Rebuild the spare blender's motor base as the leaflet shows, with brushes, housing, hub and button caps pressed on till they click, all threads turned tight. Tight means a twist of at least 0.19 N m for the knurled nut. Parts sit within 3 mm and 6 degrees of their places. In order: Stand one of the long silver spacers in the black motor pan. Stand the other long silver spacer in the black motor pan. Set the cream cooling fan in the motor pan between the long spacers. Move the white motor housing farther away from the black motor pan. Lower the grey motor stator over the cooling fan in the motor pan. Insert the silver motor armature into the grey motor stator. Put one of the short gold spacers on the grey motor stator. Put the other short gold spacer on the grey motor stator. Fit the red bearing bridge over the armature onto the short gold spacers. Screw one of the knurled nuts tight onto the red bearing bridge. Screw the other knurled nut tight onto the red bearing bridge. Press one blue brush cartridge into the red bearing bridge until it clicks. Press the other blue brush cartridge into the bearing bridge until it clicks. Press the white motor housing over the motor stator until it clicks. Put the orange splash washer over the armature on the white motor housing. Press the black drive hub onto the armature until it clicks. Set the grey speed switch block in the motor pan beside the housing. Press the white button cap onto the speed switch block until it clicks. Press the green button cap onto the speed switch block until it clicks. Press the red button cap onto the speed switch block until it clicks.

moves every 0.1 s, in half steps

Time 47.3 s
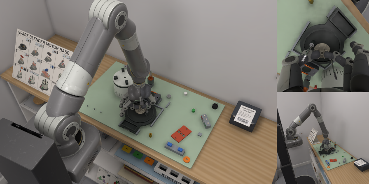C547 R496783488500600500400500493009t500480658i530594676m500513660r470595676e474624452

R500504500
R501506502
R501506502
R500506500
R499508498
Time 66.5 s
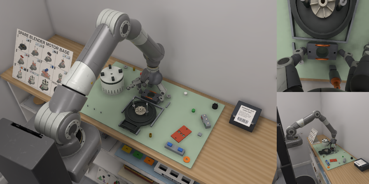C547 R511788516495600492413500550108t500434676i530625657m500564678r470625657e475645469

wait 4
R500500500
hold
hold
Rt500506500m500495500
hold
hold
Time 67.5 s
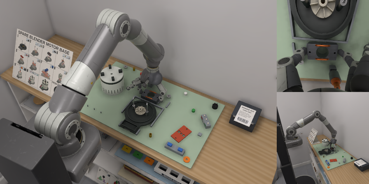C547 R511788516496600493413500550099t500438676i530625657m500560678r470625657e475645469

Rm500495500
Rm500495500
Rt500497500m500495500
Rm500495500
Rt500501500m500499500
Rt500511500i500497503m500486499r500496503
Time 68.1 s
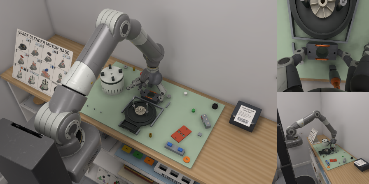C547 R511788516496600493413500550095t500437676i530625657m500555678r470625657e475645469

Rt500521499i500493506m500471496r500493506
Rt500527498i500493506m500461493r500493506
Ri500492506r500492506
Rt500528497i500492506m500459491r500492506
Ri500492506r500492506
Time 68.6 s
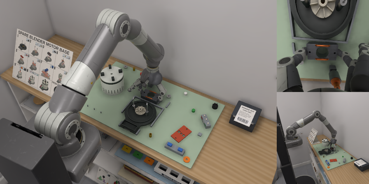C547 R511788516496600493413500550089t500441676i530614666m500553678r470613666e475645469

Ri500492505r500492505
Ri500492505r500492505
Ri500492505r500492505
R500490500i500492505r500492505
R500474500i500493504r500493504e487484499
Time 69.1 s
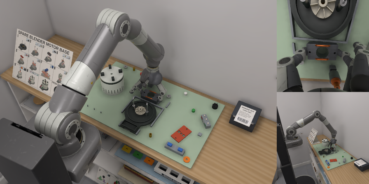C547 R511787515495600493413500550089t500441676i530602674m500553678r470601674e475644468

R497442492
R490408478500502500500
R479384454500504500500
R469382433500504500500i500498500r500498500
R458400420
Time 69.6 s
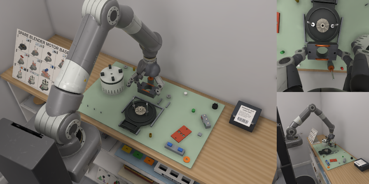C547 R506762504496600494414500551089t500441676i530597675m500553678r470597675e467624457

R454426415498504501500i500498501r500498501
R456454422i500498501r500498501
R465482438
R477504460498502501500
R489514481
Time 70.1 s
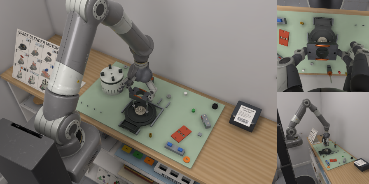C547 R497756488496600494415500553089t500441676i530595676m500553678r470595676e460610444

R496512495
R500504500498500501500
hold
hold
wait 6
R500498500
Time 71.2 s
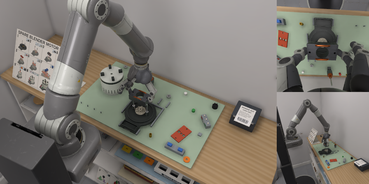C547 R497758488495600493415500553089t500441676i530595676m500553678r470595676e461611445

R500500500
R500500500
R500500500
R499502498
R499502498
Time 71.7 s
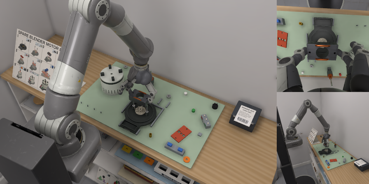C547 R497759488495600493415500553089t500441676i530595676m500553678r470595676e461612446

R499502498
R500500500
R500500500
hold
hold
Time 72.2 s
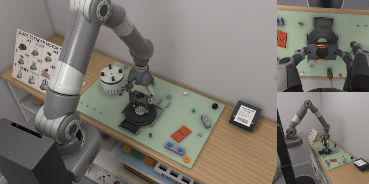C547 R497761488495600493416500553089t500441676i530595676m500553678r470595676e462613447

hold
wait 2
R499506498
R499518498
R500530500e509520520
R500538500e512526526
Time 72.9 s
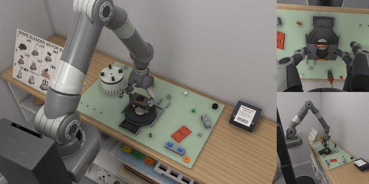C547 R497765488495600493416500554089t500441676i530595676m500553678r470595676e463615449

R500542500500500500500e516528526
R500538500e516526522
R500530500e512520515
R500518500e508514510
R499504498e503506503
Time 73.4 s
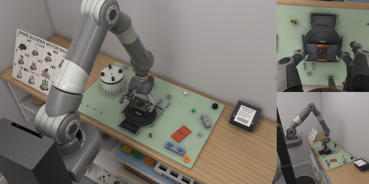C547 R497776488495600492416500554089t500441676i530595676m500553678r470595676e467622455

R499496498
hold
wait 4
R500498500t500514500m500479498
Rt500501500m500499500
R500494500t500499500m500501500
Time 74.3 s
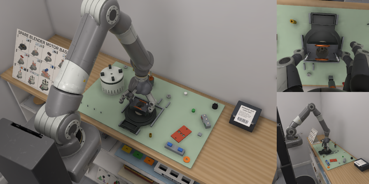C547 R497776488495600493416500554092t500439676i530595676m500554678r470595676e467622455

Rt500498500m500503500
R498494501t500497500m500502500
R497494499m500502500
R499496498
hold
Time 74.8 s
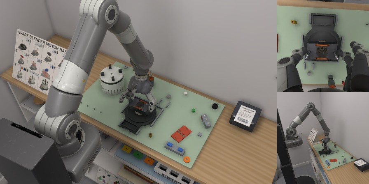C547 R497775488495600493416500554098t500436676i530595676m500557678r470595676e467621454

Rt500498500i500508496m500505500r500509496
Rt500497500i500517491m500507500r500519490
R500498500t500493500i500528481m500495500r500528481
R501486504t500501500i500522484m500488500
R505470513t500502500
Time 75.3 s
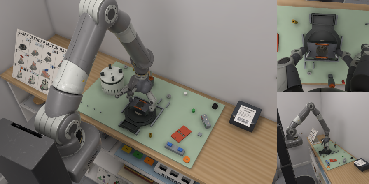C547 R497773488495600493416500553098t500433676i530622659m500553678r470622659e466620454

R513454536503500501500m500488500
R523444562504500500500t500507499m500503500
R532448586504498500500t500511499
R536454604504498499500t500513500
R534462611504500499500t500512500e500534536
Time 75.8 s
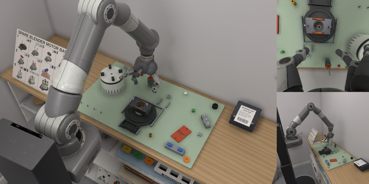C547 R504759510495600496415498553086t500445676i530624657m500554678r470624657e465620454

R533468614504500500500t500510500e504542541
R529478609506498500500t500511500
R528488598506498500500t500512500
R520498578506498500500t500512500
R513506559506498498500t500512500
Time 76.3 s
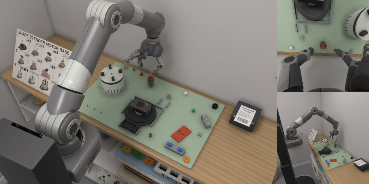C547 R511755536495600500414496551071t500460676i530624657m500554678r470624657e468633465

R505512537506500498500t500512500
R502514518t500512500
R502510506t500512500
Rt500502499i500500501m500494500r500500501
Rt500508497i500497503m500480498r500497503
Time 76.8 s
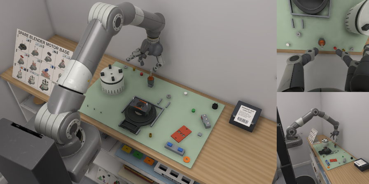C547 R512757540496600502414495551056t500474676i530625657m500553678r470625657e469637467

Rt500504500i500501500m500493500r500500501
R500500500t500503501i500501499m500491501
Rt500501501m500489501r500501499
Rm500488500
Rt500501500m500487500
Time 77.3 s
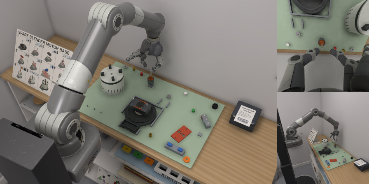C547 R512757540496600502414495551032t500477676i530625657m500532678r470622659e469637467

Rm500488500
Rt500501500m500494500
Rt500511497i500495504m500485495r500500499
Rt500500501i500500501m500496500r500503497
R500502500t500505498i500499501m500491497r500502498
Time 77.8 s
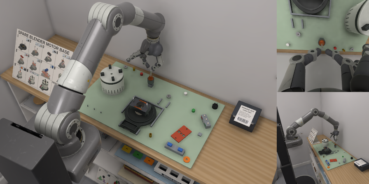C547 R512757540496600502414495551012t500483675i530622659m500518676r470619662e469637467

R500506500503498501500t500495501i500502498m500502502r500503497
R500516500r500503497
R502526499500500500500r500503497
R500538500t500498501r500506494
R500542500r500507494
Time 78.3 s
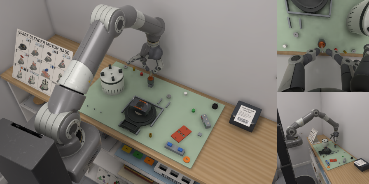C547 R512765540495600503414495551018t500478676i530624657m500519678r470618663e471640468

R500536500
R500526500r500504497
R500514500r500503497
hold
hold
